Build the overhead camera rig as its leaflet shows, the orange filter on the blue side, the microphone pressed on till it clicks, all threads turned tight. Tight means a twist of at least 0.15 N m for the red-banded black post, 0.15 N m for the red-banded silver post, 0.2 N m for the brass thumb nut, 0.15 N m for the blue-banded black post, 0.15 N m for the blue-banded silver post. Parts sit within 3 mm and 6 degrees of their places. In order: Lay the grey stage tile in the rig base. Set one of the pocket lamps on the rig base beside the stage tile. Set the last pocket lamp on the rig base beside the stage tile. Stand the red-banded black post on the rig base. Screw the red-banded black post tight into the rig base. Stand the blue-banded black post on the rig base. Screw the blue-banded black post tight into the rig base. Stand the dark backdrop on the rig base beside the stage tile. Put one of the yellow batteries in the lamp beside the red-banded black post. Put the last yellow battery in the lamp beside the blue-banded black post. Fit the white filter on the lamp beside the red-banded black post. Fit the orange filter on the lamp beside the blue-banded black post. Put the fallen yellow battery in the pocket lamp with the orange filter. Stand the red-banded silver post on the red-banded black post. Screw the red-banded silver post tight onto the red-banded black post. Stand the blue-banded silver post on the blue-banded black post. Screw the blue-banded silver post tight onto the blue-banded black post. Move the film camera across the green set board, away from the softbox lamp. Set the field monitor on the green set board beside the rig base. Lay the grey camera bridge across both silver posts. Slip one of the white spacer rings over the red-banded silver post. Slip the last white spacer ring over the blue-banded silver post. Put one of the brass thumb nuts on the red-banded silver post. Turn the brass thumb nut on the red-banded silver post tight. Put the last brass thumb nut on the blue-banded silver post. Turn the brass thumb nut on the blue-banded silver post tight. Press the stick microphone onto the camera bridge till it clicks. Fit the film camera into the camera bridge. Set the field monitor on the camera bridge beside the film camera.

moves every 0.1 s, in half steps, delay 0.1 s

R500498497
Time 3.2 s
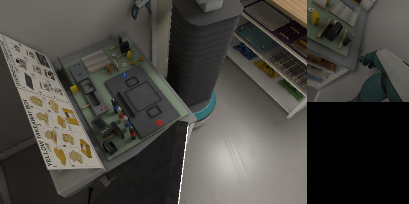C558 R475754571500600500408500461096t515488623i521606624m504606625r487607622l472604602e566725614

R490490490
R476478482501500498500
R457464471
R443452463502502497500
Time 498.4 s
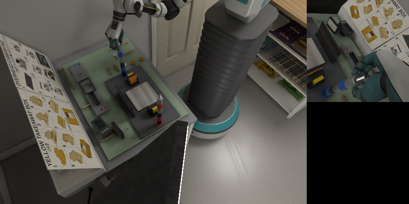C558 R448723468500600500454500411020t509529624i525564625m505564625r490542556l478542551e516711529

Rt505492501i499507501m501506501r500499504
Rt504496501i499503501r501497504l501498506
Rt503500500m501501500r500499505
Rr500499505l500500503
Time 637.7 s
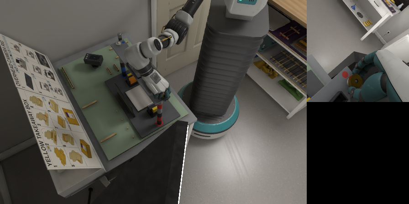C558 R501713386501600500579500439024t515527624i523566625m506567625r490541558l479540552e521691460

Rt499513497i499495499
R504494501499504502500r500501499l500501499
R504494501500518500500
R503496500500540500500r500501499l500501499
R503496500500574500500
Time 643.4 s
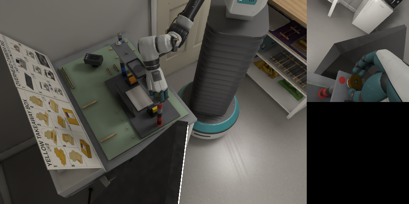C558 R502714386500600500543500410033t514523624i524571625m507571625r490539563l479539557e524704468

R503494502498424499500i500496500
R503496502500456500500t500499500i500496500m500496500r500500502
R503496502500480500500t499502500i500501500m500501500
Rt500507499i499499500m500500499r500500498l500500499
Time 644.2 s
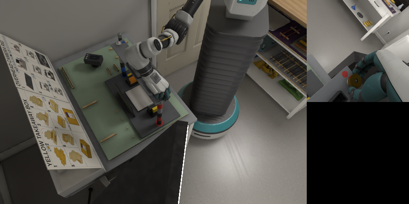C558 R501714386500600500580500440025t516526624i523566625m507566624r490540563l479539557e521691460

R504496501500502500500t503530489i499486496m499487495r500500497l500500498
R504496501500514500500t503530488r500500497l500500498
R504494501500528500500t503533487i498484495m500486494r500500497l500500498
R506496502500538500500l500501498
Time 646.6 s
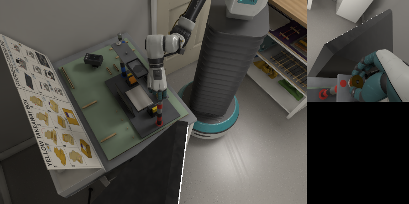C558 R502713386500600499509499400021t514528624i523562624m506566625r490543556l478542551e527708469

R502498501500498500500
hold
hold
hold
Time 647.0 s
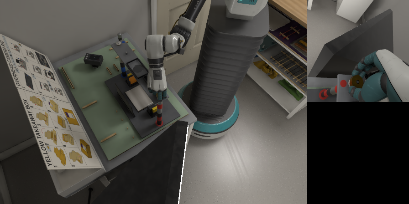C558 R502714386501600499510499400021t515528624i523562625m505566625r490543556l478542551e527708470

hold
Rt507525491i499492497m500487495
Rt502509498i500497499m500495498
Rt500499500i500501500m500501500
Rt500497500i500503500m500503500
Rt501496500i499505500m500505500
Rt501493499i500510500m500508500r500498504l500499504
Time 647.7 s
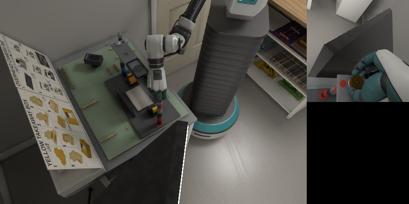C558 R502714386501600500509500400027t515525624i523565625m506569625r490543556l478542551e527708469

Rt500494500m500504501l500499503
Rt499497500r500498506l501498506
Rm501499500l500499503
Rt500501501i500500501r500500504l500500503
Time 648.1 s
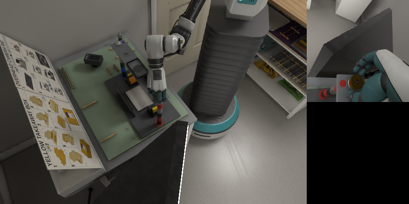C558 R502714386501600500508500400040t515519624i523574625m506574626r490541561l478540556e527708470

Rr500500502l500500502
Rt500501500r500500502l501499502
Rr500500502l501500501
Rl501500501
Rl500500501
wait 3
R502480504
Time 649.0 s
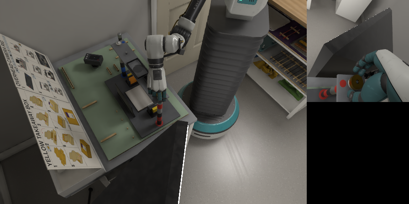C558 R502714386501600500508500400038t515520624i523574626m507573625r490541566l478539560e527708470

R504464505t500497500i500503500m500504500
R502454514499504502500
R501458526500508500500
R500472537500512500500
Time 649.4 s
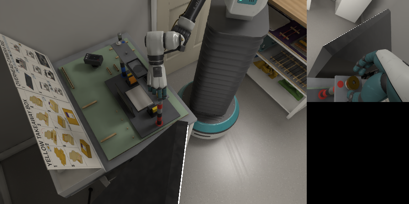C558 R502709387500600499508499400043t515518624i523576626m507576625r490541566l478539560e527707469

R501486538500512500500
R503496527
hold
hold
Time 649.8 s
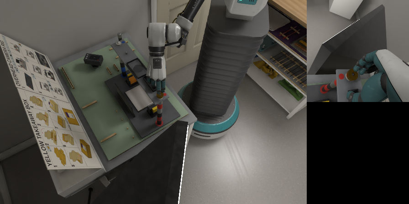C558 R502705393500600499500499400044t515517624i523576626m507577625r490541566l478539560e524709473

hold
hold
B500500499
B499499492
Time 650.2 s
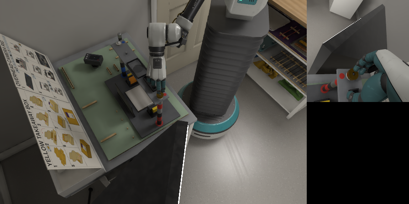C558 R502706393500600499500499400044t515517624i523576626m507577625r490541566l478539560e524709473

B498497479
B497495464
B496493450
B494491438
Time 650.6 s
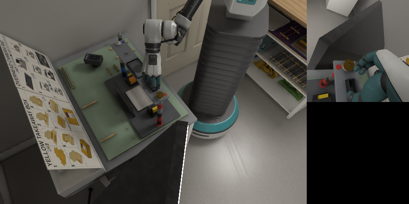C558 R495705400500600499495499400044t515517624i523577626m507577625r490541566l478539560e521708478

B493489429
B492489424
B492489423
B492490424
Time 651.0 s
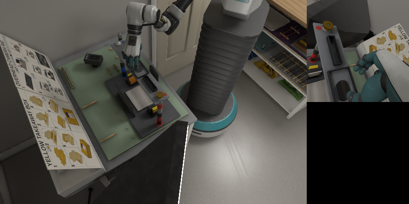C558 R472706428500600499476499403044t515517624i523577626m507577625r490541566l478539560e512709500

B494490429
B494491438
B495493450
B496495464
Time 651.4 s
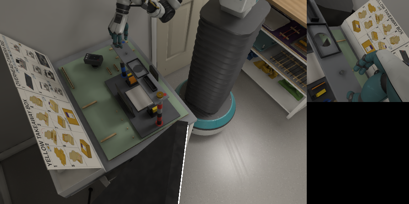C558 R455705462500600499457499410044t515517624i523577626m507577625r490541566l478539560e509709523

B499497479
hold
hold
hold
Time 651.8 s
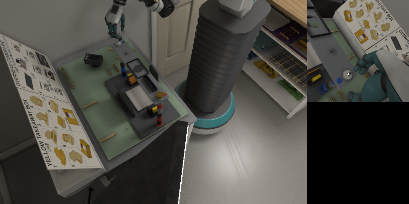C558 R450705474500600499451499413044t515517624i523577626m507577625r490541566l478539560e509709532

hold
hold
hold
hold
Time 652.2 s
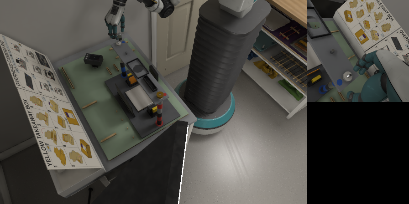C558 R450705473500600499451499413044t515517624i523577626m507577625r490541566l478539560e508708532

hold
hold
R512484517500506500500
R521472535500512500500
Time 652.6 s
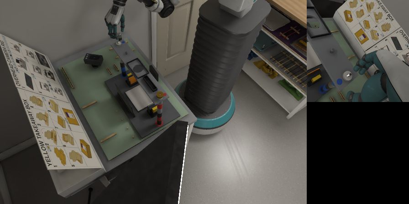C558 R450706474500600499451499413044t515517624i523577626m507577625r490541566l478539560e508708532

R530466560502520501500
R538472573502526501500
R540502577500526500500
R536538566501522498500
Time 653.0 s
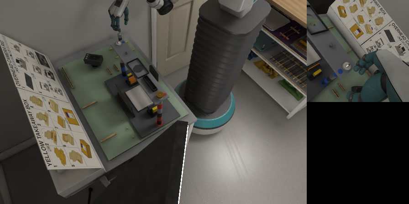C558 R455700484499600500440499420044t515517624i523577626m507577625r490541566l478539560e507710542

R525574543501516498500
R513592520501508498500
R506602505
R504604498
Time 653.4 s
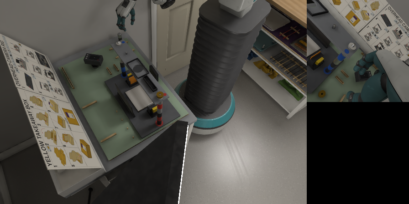C558 R460713494500600500431500427044t515517624i523577626m507577625r490541566l478539560e513716560

R502604497
R501602498
R503602500
R503604500
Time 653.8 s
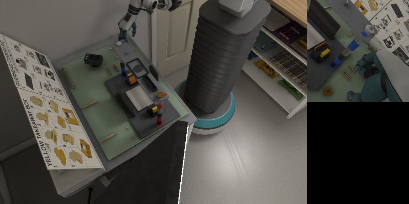C558 R460734494500600500432500427044t515517624i523577626m507577625r490541566l478539560e523723564

R503602500
R501602498
R501600498
R501592498
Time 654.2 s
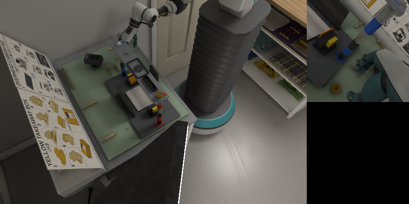C558 R460756494500600500432500427044t515517624i523577626m507577625r490541566l478539560e532729564

R503578500
R503558500
R503532500
hold
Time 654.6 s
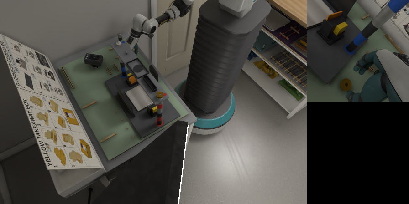C558 R460772494500600500432501427044t515517624i523577626m507577625r490541566l478539560e538731562

hold
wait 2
R501496498
R500496497
hold
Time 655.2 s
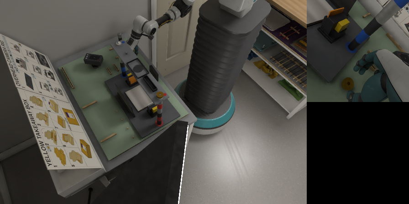C558 R460774494500600500432500427044t515517624i523577626m507577625r490541566l478539560e538732561

hold
hold
R503516500
R503534500
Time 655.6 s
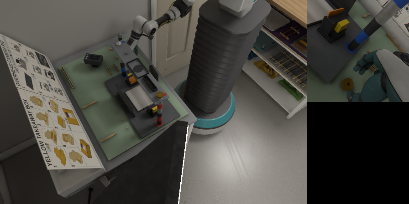C558 R460774494500600500432500427044t515517624i523577626m507577625r490541566l478539560e538732561

R503546500500502500500
R501540498
R503524500
hold
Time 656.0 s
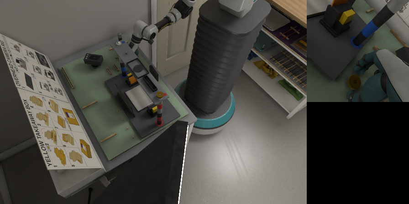C558 R460783494500600500431500428044t515517624i523577626m507577625r490541566l478539560e540733559

R503498500
Rt500506500i500494500m500495500
hold
Rt500505500i500494500m500495500
Rt500504500i500494500m500495500
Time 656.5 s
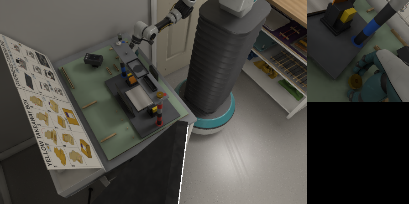C558 R460783494500600500431500428036t515521624i523572626m507573625r490541566l478539560e540733559

Rt500504500i500494500m500495500
Rt500504500i500494500m500495500
Rt500499500m500495500
Ri500499499m500495500
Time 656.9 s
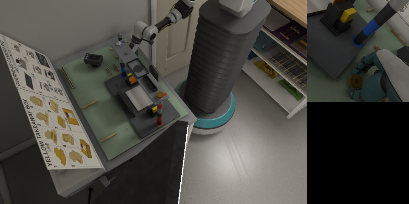C558 R460783494500600500431500428027t515525625i524566626m507567625r490541566l478539560e540733559

Rt500506499i500496499m500499500
Rt501513498i500495499m500499499r500500498l501500498
Rt501514497i499495499m499498498r500500497
Ri499494498l501500497
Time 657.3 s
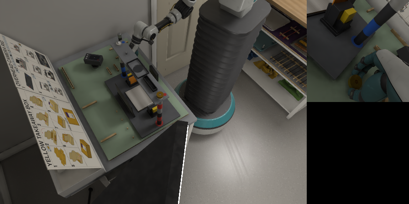C558 R460783494500600500431500428025t515525625i524564626m507566626r490541565l479539559e540733559

Ri499492498m500494498r500500497
Rr500500497l501500497
Rr500500497
hold
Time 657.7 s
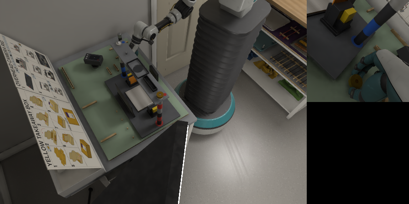C558 R460783494500600500431500428024t515526624i524564626m507566625r490541561l479539556e540733559

R501484498t502513497r500500497l500500498
R501460498
R500430500
R502408501r499501498l500501499
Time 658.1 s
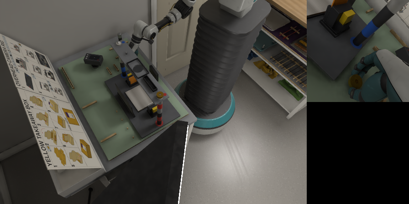C558 R460780494500600500431500428024t515526624i524564626m507566625r491540558l479539553e539732560

R503392500t502514497l500501499
R501386498t503515496i498492498m499494498
R501382498t503516496r500502499l500501499
R501382498i498491497
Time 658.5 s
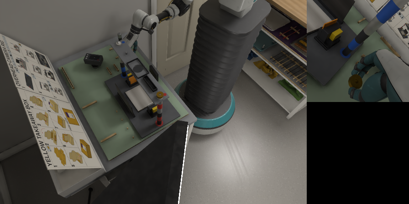C558 R460761494500600500431500428024t515526624i524564626m507566625r490541557l479540552e534730563

R503384500m500493498l500501499
R501382498
R501384496
R499384492
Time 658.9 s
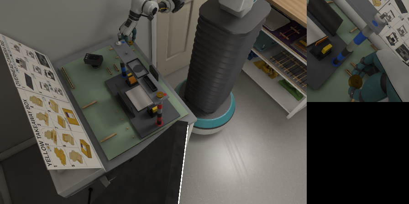C558 R460738494500600500431500428023t515526624i524564626m506565625r490543556l478541551e525725564

R494388481500504500500
R487394463500508500500
R478406442500512500500
R472420424500516500500
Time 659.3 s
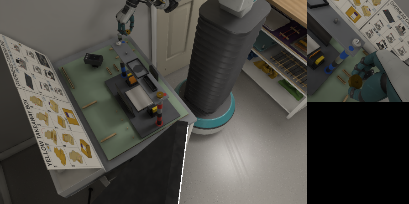C558 R458716491500600500429500430023t515526624i524564626m506565625r490543556l478541551e516719553

R466434415500520500500
R467446411502520501500
R472472424502516501500
R481508449502512501500
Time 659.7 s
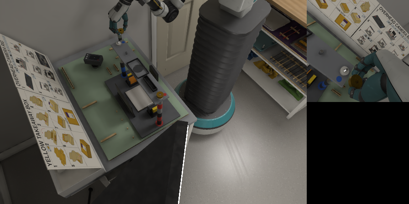C558 R451703474500600500421500439023t515526624i524564626m506565625r490543556l478541551e514710522

R491528476
R498520493
Rt501513497i499492498m500495498
Rt501511497i499494498m500496498
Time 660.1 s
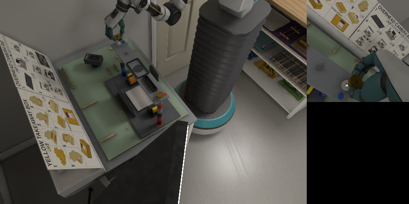C558 R448706467500600501418501443023t515526624i524564626m506565625r490543556l478541551e517708515

hold
hold
hold
R504496501
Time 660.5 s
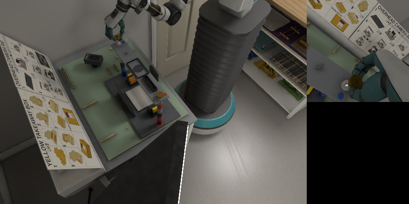C558 R448706467500600501418500443024t515526624i524564625m506566625r490543556l478541551e517709515

hold
R504496501
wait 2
R506502499499502502500
R506510499497502500500
R506514499497500500500
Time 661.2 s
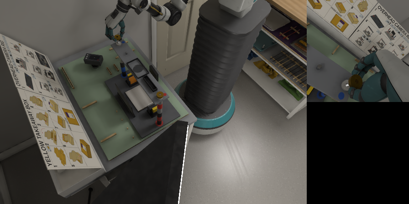C558 R449706467500600500417500444024t515526624i524564625m506566625r490543556l478541551e517709515

R504510501497500500500
R504504501
R503500500499500502500
hold
